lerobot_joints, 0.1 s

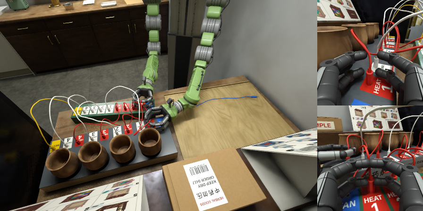R joints -15 7 3 84 -52 -8 145, 704 -53 962, 99 17 0, 17 -99 2, 0, tips 19 -6 129, 18 5 129, -18 12 128, -18 -10 128. L joints -1 30 13 37 109 -44 -1, 795 28 957, 78 -63 -6, -63 -78 -1, 16, tips 18 19 141, 18 -13 140, -18 -18 140, -18 18 140. Torso joints 719. Base. Camera 1159 228 1544, -62 -25 -75, -33 94 -4
{"right_j1.pos": -15.1, "right_j2.pos": 6.9, "right_j3.pos": 2.5, "right_j4.pos": 84.4, "right_j5.pos": -52.2, "right_j6.pos": -7.7, "right_j7.pos": 144.9, "right_grip.pos": 0, "right_thumb_x.pos": 18.8, "right_thumb_y.pos": -5.6, "right_thumb_z.pos": 129.1, "right_index_x.pos": 18.4, "right_index_y.pos": 4.7, "right_index_z.pos": 129.4, "right_middle_x.pos": -18.4, "right_middle_y.pos": 11.7, "right_middle_z.pos": 128.3, "right_ring_x.pos": -18.4, "right_ring_y.pos": -9.7, "right_ring_z.pos": 127.6, "left_j1.pos": -1.5, "left_j2.pos": 30.3, "left_j3.pos": 12.6, "left_j4.pos": 36.9, "left_j5.pos": 109.2, "left_j6.pos": -43.8, "left_j7.pos": -1.4, "left_grip.pos": 13, "left_thumb_x.pos": 18.3, "left_thumb_y.pos": 19.4, "left_thumb_z.pos": 141.4, "left_index_x.pos": 18.4, "left_index_y.pos": -13.1, "left_index_z.pos": 139.5, "left_middle_x.pos": -18.4, "left_middle_y.pos": -18.2, "left_middle_z.pos": 139.6, "left_ring_x.pos": -18.4, "left_ring_y.pos": 18.1, "left_ring_z.pos": 139.8, "t1.pos": 719.4, "forward.pos": 0.0, "left.pos": 0.0, "turn_left.pos": 0.0}

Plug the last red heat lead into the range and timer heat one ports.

{"right_j1.pos": -15.3, "right_j2.pos": 7.9, "right_j3.pos": 0.5, "right_j4.pos": 85.0, "right_j5.pos": -55.0, "right_j6.pos": -7.6, "right_j7.pos": 147.8, "right_grip.pos": 0, "right_thumb_x.pos": 18.8, "right_thumb_y.pos": 16.1, "right_thumb_z.pos": 110.1, "right_index_x.pos": 18.4, "right_index_y.pos": -27.3, "right_index_z.pos": 96.3, "right_middle_x.pos": -18.4, "right_middle_y.pos": -21.8, "right_middle_z.pos": 99.3, "right_ring_x.pos": -18.4, "right_ring_y.pos": 22.4, "right_ring_z.pos": 100.2, "left_j1.pos": -0.6, "left_j2.pos": 26.6, "left_j3.pos": 15.1, "left_j4.pos": 39.5, "left_j5.pos": 107.5, "left_j6.pos": -44.8, "left_j7.pos": 1.2, "left_grip.pos": 66, "left_thumb_x.pos": 18.3, "left_thumb_y.pos": 47.4, "left_thumb_z.pos": 146.4, "left_index_x.pos": 18.4, "left_index_y.pos": -53.1, "left_index_z.pos": 146.5, "left_middle_x.pos": -18.4, "left_middle_y.pos": -48.9, "left_middle_z.pos": 146.3, "left_ring_x.pos": -18.4, "left_ring_y.pos": 48.5, "left_ring_z.pos": 147.0, "t1.pos": 719.3, "forward.pos": 0.0, "left.pos": 0.0, "turn_left.pos": 0.0}
